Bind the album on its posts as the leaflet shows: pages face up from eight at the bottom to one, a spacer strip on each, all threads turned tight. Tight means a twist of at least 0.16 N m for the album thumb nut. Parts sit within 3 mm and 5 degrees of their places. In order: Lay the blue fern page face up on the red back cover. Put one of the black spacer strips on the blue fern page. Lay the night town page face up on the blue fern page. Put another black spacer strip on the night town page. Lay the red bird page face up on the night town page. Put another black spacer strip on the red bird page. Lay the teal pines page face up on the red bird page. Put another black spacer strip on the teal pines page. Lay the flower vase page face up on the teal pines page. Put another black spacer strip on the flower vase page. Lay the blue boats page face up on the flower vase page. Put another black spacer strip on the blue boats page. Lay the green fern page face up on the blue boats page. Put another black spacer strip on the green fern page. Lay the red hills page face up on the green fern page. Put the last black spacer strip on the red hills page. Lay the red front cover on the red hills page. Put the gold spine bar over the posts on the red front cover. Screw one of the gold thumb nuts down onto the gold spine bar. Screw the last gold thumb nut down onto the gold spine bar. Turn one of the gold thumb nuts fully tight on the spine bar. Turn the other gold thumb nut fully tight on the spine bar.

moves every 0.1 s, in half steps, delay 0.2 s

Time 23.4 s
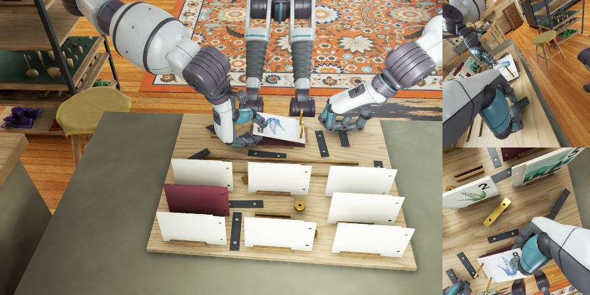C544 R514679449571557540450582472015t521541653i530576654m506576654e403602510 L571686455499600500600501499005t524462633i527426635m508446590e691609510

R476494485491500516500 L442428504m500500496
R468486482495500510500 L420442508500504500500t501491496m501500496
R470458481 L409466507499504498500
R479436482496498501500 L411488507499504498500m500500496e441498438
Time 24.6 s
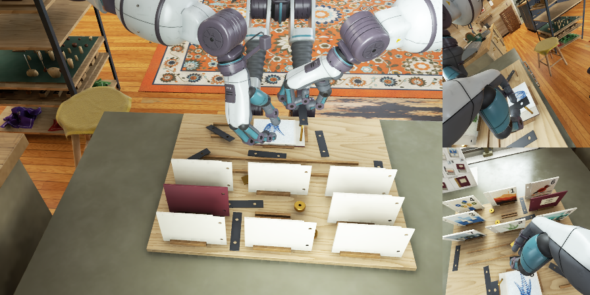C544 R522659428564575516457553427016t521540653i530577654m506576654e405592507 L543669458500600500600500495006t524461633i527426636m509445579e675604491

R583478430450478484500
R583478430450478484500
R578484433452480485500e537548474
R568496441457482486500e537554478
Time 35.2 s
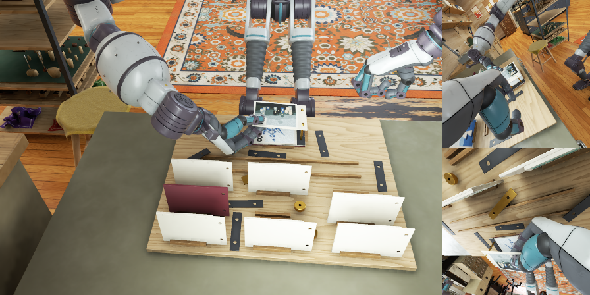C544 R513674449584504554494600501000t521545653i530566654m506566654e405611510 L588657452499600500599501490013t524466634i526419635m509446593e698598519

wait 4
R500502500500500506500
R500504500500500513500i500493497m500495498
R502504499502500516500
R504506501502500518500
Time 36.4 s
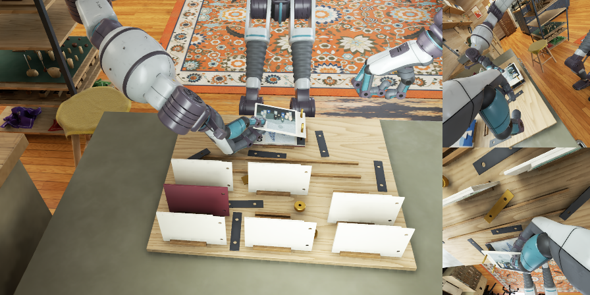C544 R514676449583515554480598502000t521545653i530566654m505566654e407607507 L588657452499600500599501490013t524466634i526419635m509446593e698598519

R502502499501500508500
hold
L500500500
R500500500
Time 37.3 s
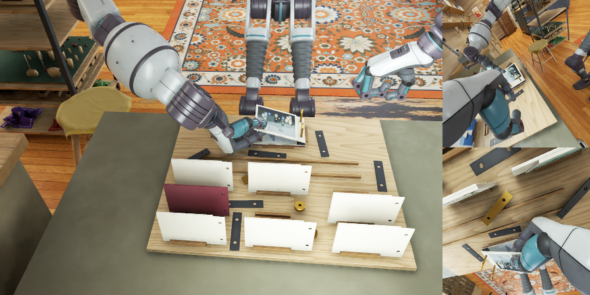C544 R514677449581524554470595501001t521545653i530566654m506566654e408604505 L588658450499600500599501490013t524466634i526419635m509446593e698599518

R501500502483496506500i500501500m500501500 L494562419e460520449
R501498502483498506500t500497500i500503500m500503500 L495560417
R501498504483498506500t500495500i500507500m500507500 L495558423
R501500504482496509500i500507500m500507500 L496552429
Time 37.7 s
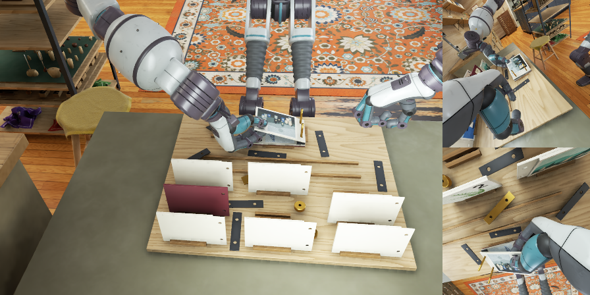C544 R515677449577534553467594489005t521543653i530568654m506568654e407600506 L587670435499600501599501489013t524466634i526419635m509446593e690603508

R501500502481496513500t500498500 L497540444
R501502502482498519500t500501500m500502500 L496528461e477508478
R501504502483500523500t500501500 L500514481
R500504500484500525500
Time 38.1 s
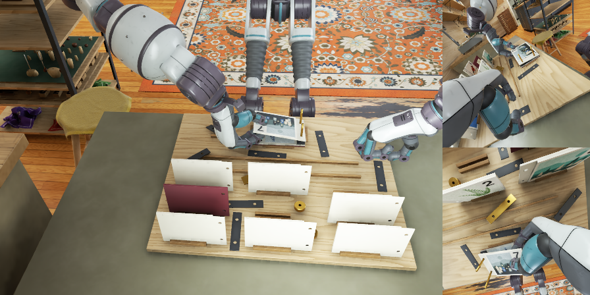C544 R514678449573546550461589476017t521539653i530576654m506576654e405597507 L586681420499600501599501489013t524466634i526419635m509446593e681609498

R495506498484500525500e512464487 L500500500
R488504491486500520500
R477498485490500514500
R469486479493500511500
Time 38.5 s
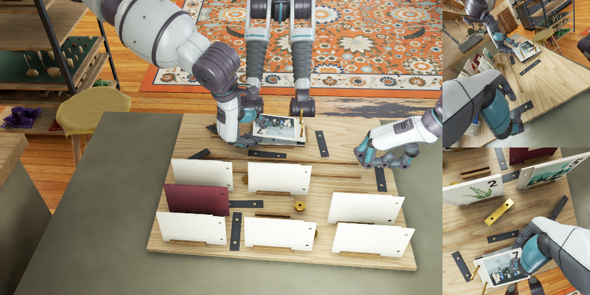C544 R514679449564564543446577465016t521540653i530576654m505576654e407590504 L586683417499600500599501490013t524466634i526419635m509446593e680610497

R472458480
R475436479496498501500e490468512
R468426465489494498500e482466521
R459426445478490493500e473472531
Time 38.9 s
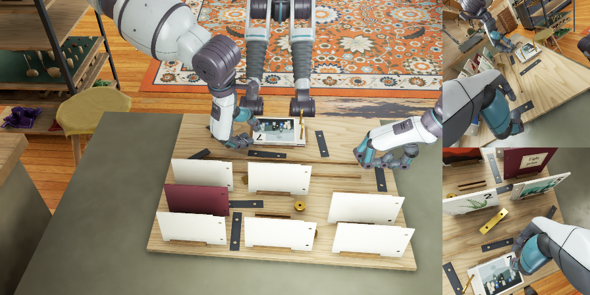C544 R508676445558571539440570461016t521540653i530576654m505576654e407585505 L586683417499600500599501490013t524466634i526419635m509446593e680610497

R448430427471486489500
R444438420466484487500
R440446411461484486500
R439458409457484488500e469512537
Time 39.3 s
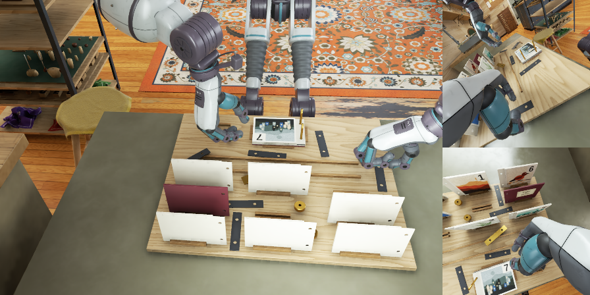C544 R499660433559574533446566447016t521540653i530576654m505576654e402580511 L586683418499600500599501490013t524466634i526419635m509446593e680610497

R436472406457484486500e475518530
R433484403454482485500
R432496401454482485500
R430504402454484485500
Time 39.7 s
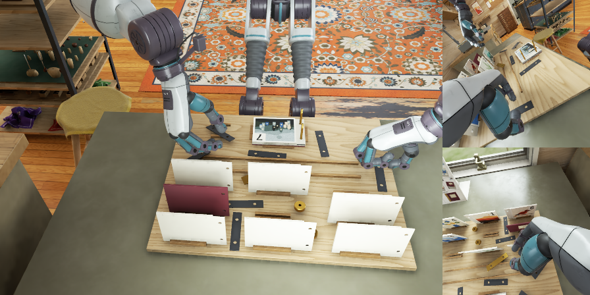C544 R486651413563576518461551423016t521540653i530576654m506576654e396582518 L586683417499600500599501490013t524466634i526419635m509446593e680609497

R432504399454484485500
R434506400454484485500e508570493
R439512409458484483500e518578485
R445522420463488486500
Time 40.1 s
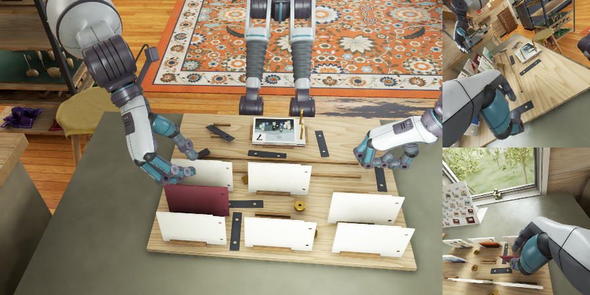C544 R472650391569573504478526406016t521540653i530576654m506576654e394594520 L586683417499600500599501490013t524466634i526419635m509446593e680609497

R464536447475494490500
R483546476488498496500
R498532494495500498500
R502512499
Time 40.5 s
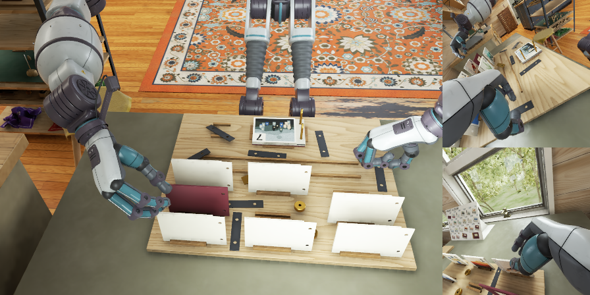C544 R461654375575566494489503401016t521540653i530576654m506576654e399610516 L586683417499600500599501490013t524466634i526419635m509446593e680609497

hold
hold
hold
hold
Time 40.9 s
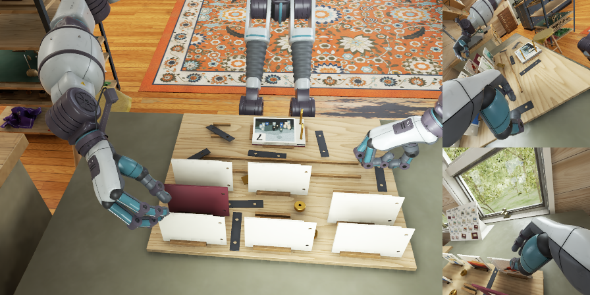C544 R461658374576565493489501401016t521540653i530576654m506576654e400613515 L586683417499600500599501490013t524466634i526419635m509446593e680609497

hold
L500514500498498501500
L500528500
L501532502
L500524500
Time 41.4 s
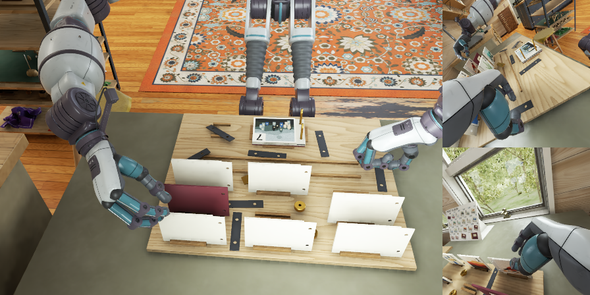C544 R461658374576565492489501401016t521540653i530576654m506576654e400613515 L586685417499600500600501490013t524466634i526419635m509446593e680610497

hold
hold
Li500499500
hold
hold
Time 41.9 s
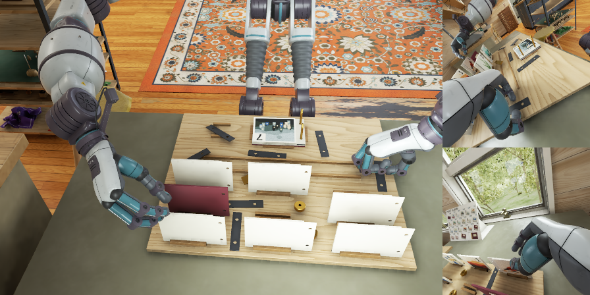C544 R461658374576565492489501401016t521540653i530576654m506576654e400613515 L586688417499600499600501491013t524466634i526419635m509446593e679612497

Lt500496500i500503501
Lt500495500i500504501
Li500504501
Li500505500
Lt500499500i501505500
Lt500498500i501505500
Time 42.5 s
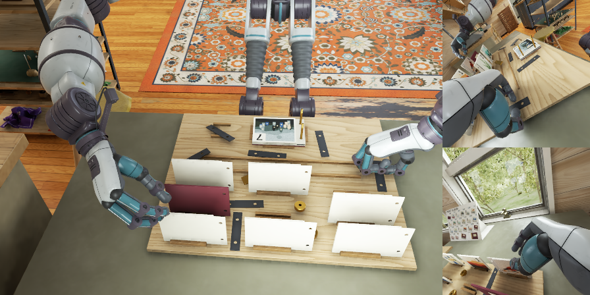C544 R461658374576565492489501401016t521540653i530576654m506576654e400613515 L586688417499600499600501491007t524461634i526422635m509446593e679612497

Lt500502499i500500501
Lt500498498i500502499m500500499
Lt501495497i501505497m500500496
Lt501491497i501509496
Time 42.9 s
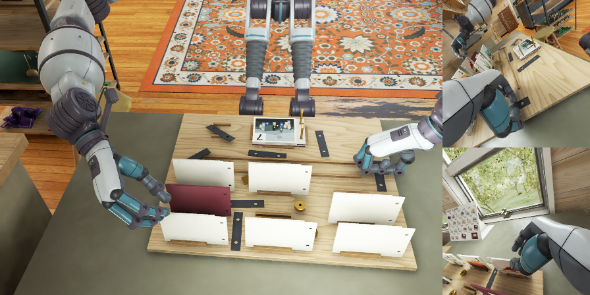C544 R461658374576565492489501401016t521540653i530576654m506576654e400613515 L586688417499600499600501491005t524461634i527425636m509446593e679612497

Lm500500496
Lm500500496
Lm500500496
Lm500500496
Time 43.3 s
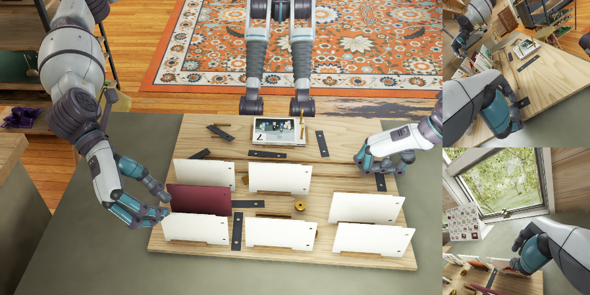C544 R461658374576565492489501401016t521540653i530576654m506576654e400613515 L586688417499600499600501491005t524461633i527425635m509446588e679612497

Lm500500496
hold
L500492500m500500496
L498474501
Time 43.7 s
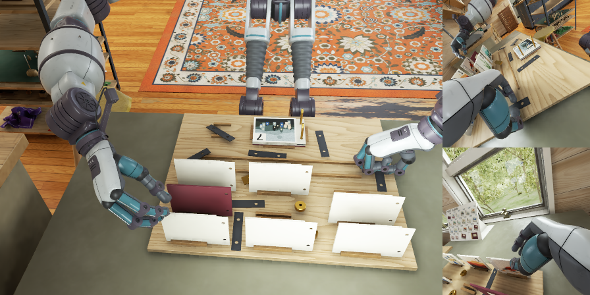C544 R461658374576565492489501401016t521540653i530576654m506576654e400613515 L586688417499600499600501491005t524461633i527425635m509446583e679612497

L487454511
L472438527m500498499e510470503
L452434545500498500500e510466503
L436442559e507472502
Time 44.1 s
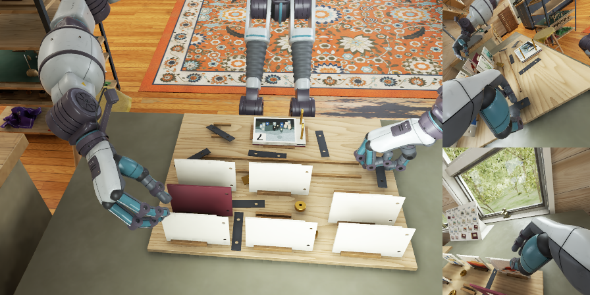C544 R461658374576565493489501401016t521540653i530576654m506576654e400613515 L585684418499600499600501490005t524461634i527426635m509446579e680611498

L425458570502498499500
L420470574502498499500
L417484577503498501500
L416494579501498502500e486494486
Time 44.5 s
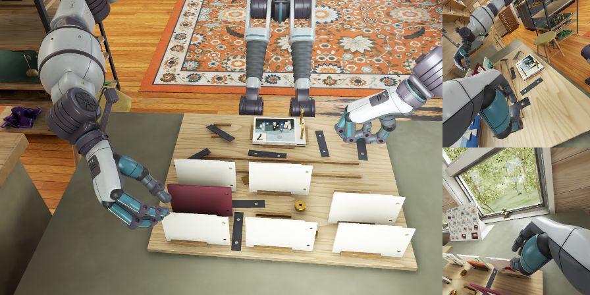C544 R461658374576565493489501401016t521540653i530576654m506576654e400613515 L572671430500600499600500492006t524461634i527426635m509444579e682605498

L420498578501498502500e483492483
L424498572501498502500e480496480
L435502562503498501500
L451500546
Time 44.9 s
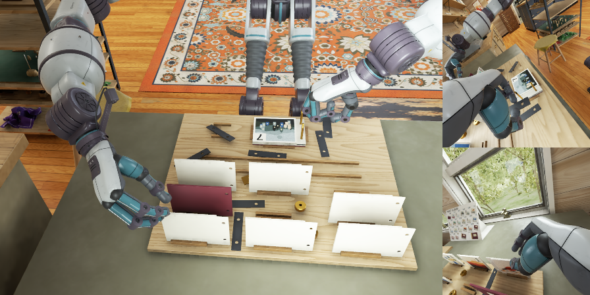C544 R461658374576565493489501401016t521540653i530576654m506576654e400613515 L555669447500600500600500494006t524461634i527426635m509444579e679603495

L470498528
L488500513
hold
hold
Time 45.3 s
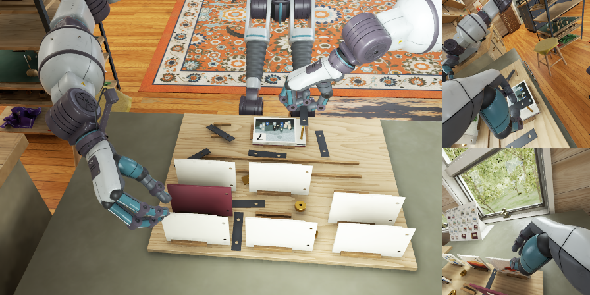C544 R461658374576565493489501401016t521540653i530576654m506576654e400613515 L543669458500600501600500495006t524461634i527426635m509444579e675604491

hold
hold
hold
hold
L502504499496498501500
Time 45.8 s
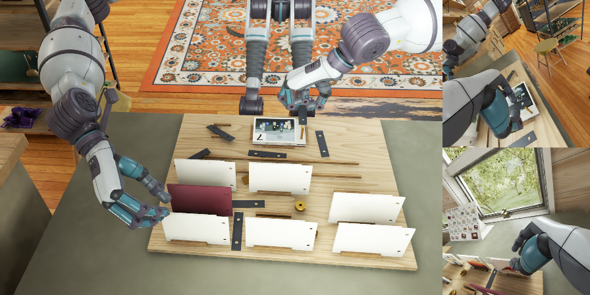C544 R461658374576565492489501401016t521540653i530576654m506576654e400613515 L543669458499600501600501495006t524461634i527426635m509444579e675604491

L504506499492496503500
L504508499
L502510499
L500514500
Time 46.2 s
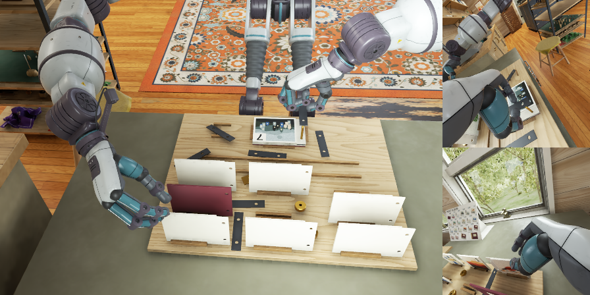C544 R461658374576565493489501401016t521540653i530576654m506576654e400613515 L544670457498600498600502496006t524461634i527426635m509444579e676604492

L498514501
L500512500
L500510500
hold
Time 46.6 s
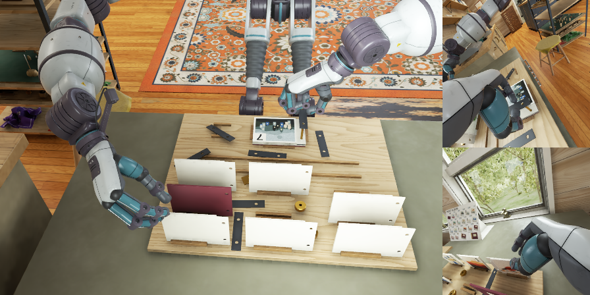C544 R461658374576565492489501401016t521540653i530576654m506576654e400613515 L543673458498600498600502496006t524461634i527426635m509444579e676605492

Lt501490495i501507497
hold
hold
hold
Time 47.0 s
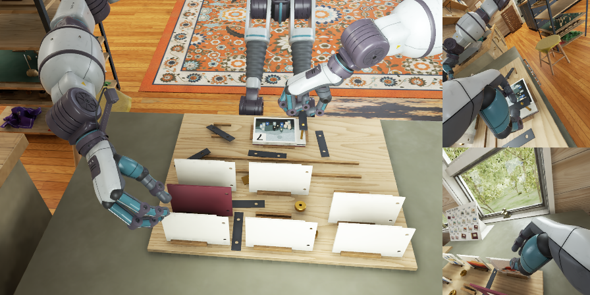C544 R461658374576565492489501401016t521540653i530576654m506576654e400613515 L544674458498600498600502496006t524461633i527426636m509444579e676606492

hold
hold
R506522500t500498500i500502500m500502500 L500514500501500502500
R510542498 L502528499501500504500e501510504
R508550499 L502538499501500504500
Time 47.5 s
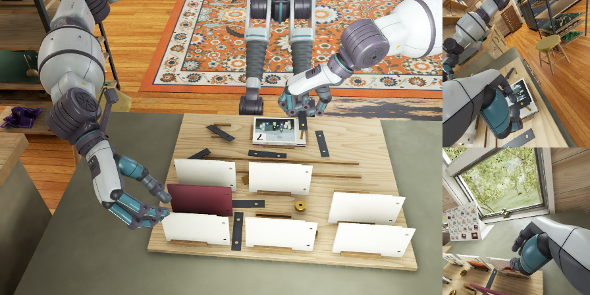C544 R461658374576565492489501401016t521540653i530576654m506576654e400613515 L544674458498600497600502496006t523461633i526425636m509444579e676606492

R502540499 L502536499501502504500
R500524500 L500534500504502505500
R500508500 L500528500
L500518500
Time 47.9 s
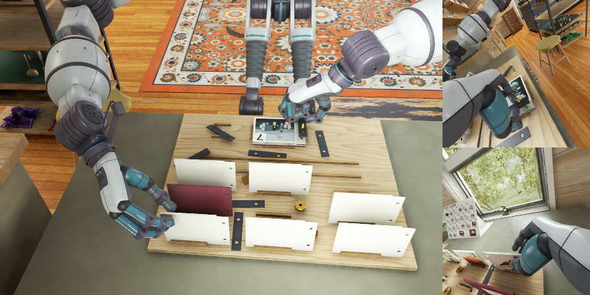C544 R462667374576565493489501401020t521538653i530578654m505578654e402618515 L544681457496600499600504496005t524460632i526425636m509444579e676609493

hold
Lt502493497i502509495
hold
Rt501502500m500498500 Lt501494498i501507497
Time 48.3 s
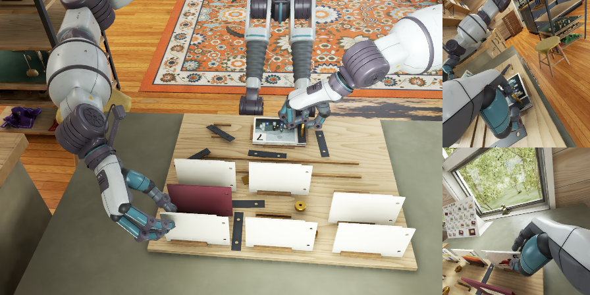C544 R462668374576565493489501401020t521538653i530578654m505578654e402619515 L544685457494600500600506495005t524460632i526425636m509444579e676612494

Rt501505500i500497500m500495500 Lt500498499i500502499
Lt499500500i500499500
Rt500504500i500496500m500495500 Lt500501500i500499500
Rt500503500i500496500m500495500 Li500498500
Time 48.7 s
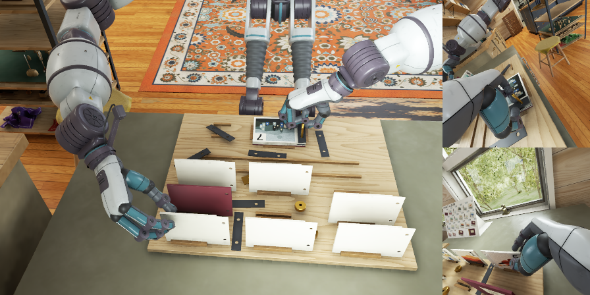C544 R462668374576565493489501401017t521540653i530578654m505576654e402619515 L544684457494600500600506495005t524460632i526425636m509444579e676612494

Rt500503500i500496500m500495500 Lt500502500
Rt500504500i500496500m500495500 Lt500505500i499495499m500501506
Ri500496500m500495500 Li499494499m500500507
Rt500499500i500496500m501500500 Lm500500507
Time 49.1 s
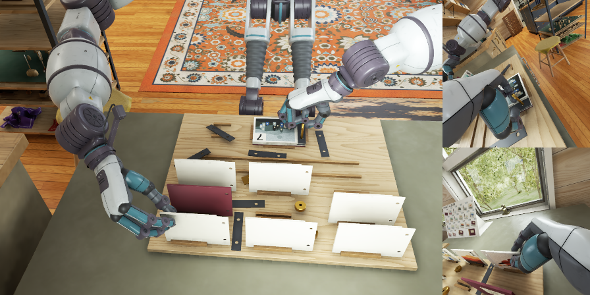C544 R462668374576565493489501401006t522544653i530572654m505570655e402619515 L544684457494600500600506495007t524461632i526423636m509444579e676612494

Ri500496500 Lt501501501i500498500m500500507
Ri500496500m500501499 Lm500501506
Rt500505499i500499500m500497499 Lm500501505
Rt500511497i499497498m500495498
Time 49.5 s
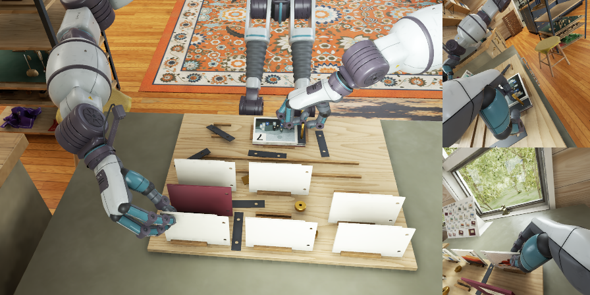C544 R462668374576565492489501401004t522544653i530568655m506569655e402619515 L544684457494600500600506495014t524465633i526418635m509444588e676612494

Rt501515495i499494497m500494498
Rt501514496i500493497
hold
hold
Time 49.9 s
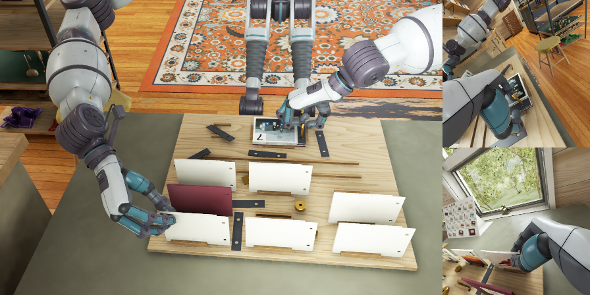C544 R462668374576565493489501401001t522546653i529567654m506568654e402619515 L544684457494600500600506495013t524465633i526418635m509445592e676612494

Ri499492497
L500498500
L500486500
L500468500
L500450500e506474500
R501498502 L504440499500502500500e506470500
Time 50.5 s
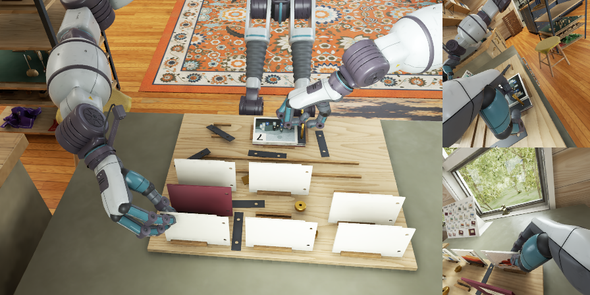C544 R462668374576565492489501401000t522547653i529567654m505568655e402619515 L544683458494600500600506495013t524465633i526418635m509445592e676611494

R500482500 L518446496499504498500e513472506
R500460500 L538460493501504497500e521478516
R500434500506502500500 L561466486501504497500e532480529
R500416500516502498500 L579466482501504496500e539480537
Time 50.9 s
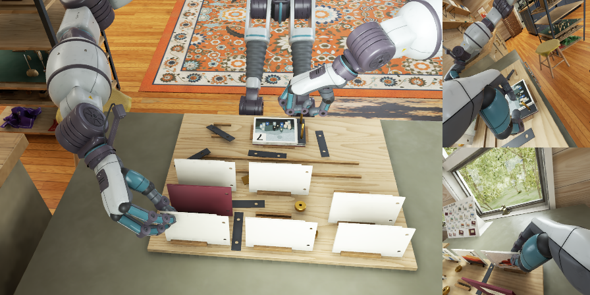C544 R462667374576565493489501401000t521547653i529567654m505568655e402618515 L545672457495600499600505494013t524465633i526418635m509445593e678606494

R504400499531500497500 L585468482501504496500e540480541
R508402504544500497500 L581470481501504496500e538482540
R522420526548502498500 L564476483e525484529
R539448554548502498500 L545484490501502497500
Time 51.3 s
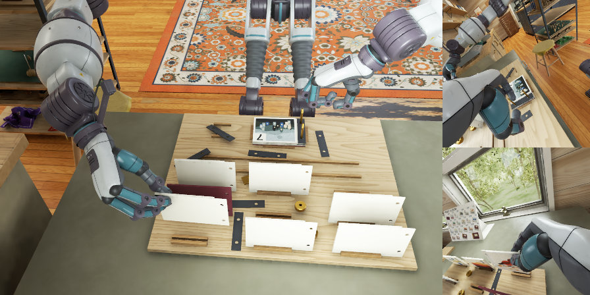C544 R462650374577564499488513402000t521547653i529567654m505567655e401606512 L561665454497600500600503491013t524465633i526418635m509445593e686602502

R553474575546500498500e496452501 L522492496
R559494587544500497500e490464508 L506498498501500497500
R565504591542500498500e488476513 L499500498
R565506591542500498500e491484512
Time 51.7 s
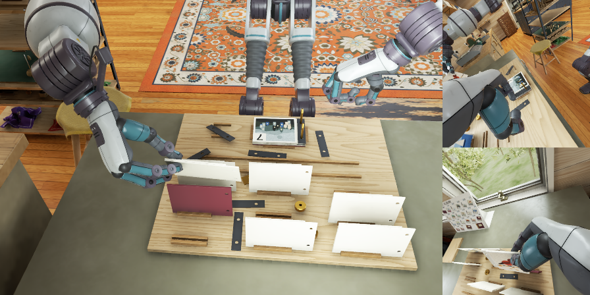C544 R470637385578559519487546412000t522547653i529567654m505567655e403593510 L571661452498600500599502489013t524465633i526418635m509445593e691599507

R568504593541500496500e494488506
R568508593541500496500e497490503
R566524593544498497500
R564526588543498495500
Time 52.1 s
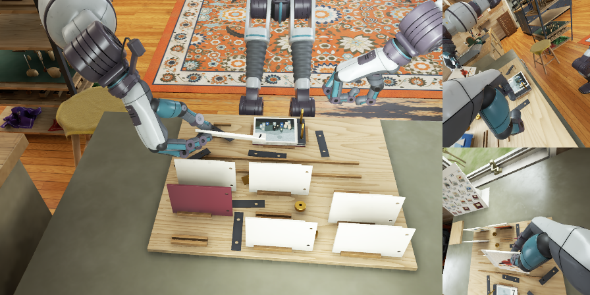C544 R484636405580549534487570430000t522547653i529567654m505567655e400588512 L571661451499600500599501490013t524465633i526418635m509445593e690599507

R561550586545500494500e507518491
R557560581545500494500e510522488
R553574576544500497500e514532484
R551584571543500495500e515544484
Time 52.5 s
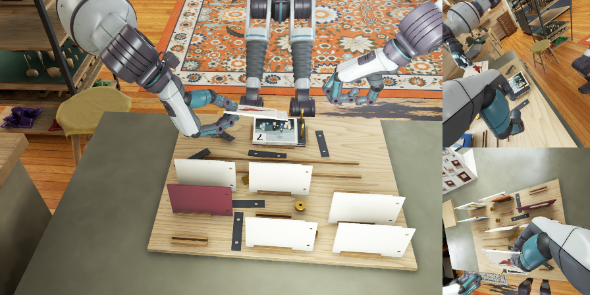C544 R498642425582534547489589455000t522547653i529567654m505567655e400590512 L571661452499600500599501490013t524465633i526418635m509445593e690599507

R548584568541500496500m501494497
R541576560537500497500
R532560546529500498500
R523544534518500498500
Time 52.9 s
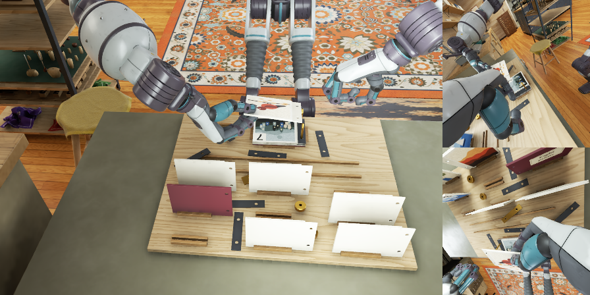C544 R509658441583516554491598485000t522547653i529567654m506567654e403598510 L571661451499600500599501490013t524465633i526418635m509445593e690599507

R512522517510500498500
hold
hold
hold
